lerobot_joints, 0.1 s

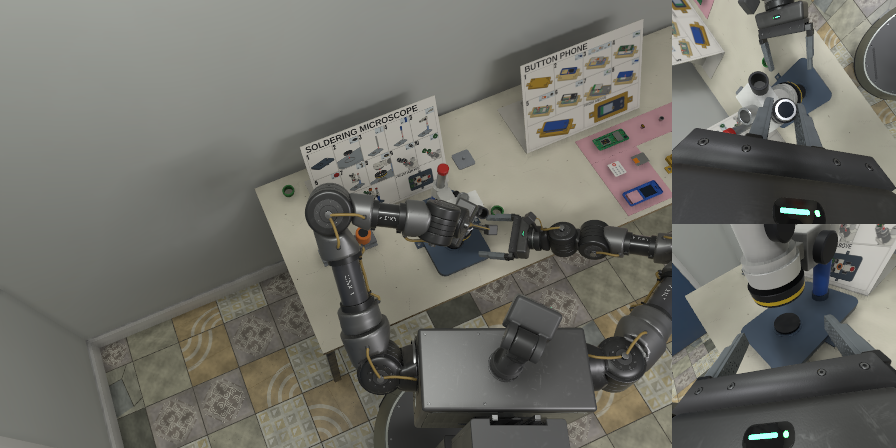R joints 85 47 -111 121 -3 -3 -106, 490 -56 94, 24 89 -38, 97 -25 2, 106. L joints 130 20 -91 127 -64 11 83, 435 31 285, 34 -34 -88, -76 46 -47, 30. Torso joints 595. Base. Camera -236 277 1704, 43 6 -90, 1 -100 -6
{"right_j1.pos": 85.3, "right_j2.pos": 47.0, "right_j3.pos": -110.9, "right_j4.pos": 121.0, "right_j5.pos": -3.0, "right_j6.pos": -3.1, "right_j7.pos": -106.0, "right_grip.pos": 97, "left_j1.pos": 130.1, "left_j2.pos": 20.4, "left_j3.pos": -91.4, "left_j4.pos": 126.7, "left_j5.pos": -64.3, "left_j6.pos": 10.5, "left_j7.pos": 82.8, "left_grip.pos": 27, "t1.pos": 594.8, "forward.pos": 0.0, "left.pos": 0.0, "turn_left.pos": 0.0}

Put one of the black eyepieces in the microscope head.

{"right_j1.pos": 85.3, "right_j2.pos": 47.0, "right_j3.pos": -110.9, "right_j4.pos": 121.0, "right_j5.pos": -3.0, "right_j6.pos": -3.2, "right_j7.pos": -106.0, "right_grip.pos": 97, "left_j1.pos": 129.4, "left_j2.pos": 20.6, "left_j3.pos": -91.8, "left_j4.pos": 126.5, "left_j5.pos": -64.3, "left_j6.pos": 9.9, "left_j7.pos": 82.0, "left_grip.pos": 17, "t1.pos": 594.8, "forward.pos": 0.0, "left.pos": 0.0, "turn_left.pos": 0.0}
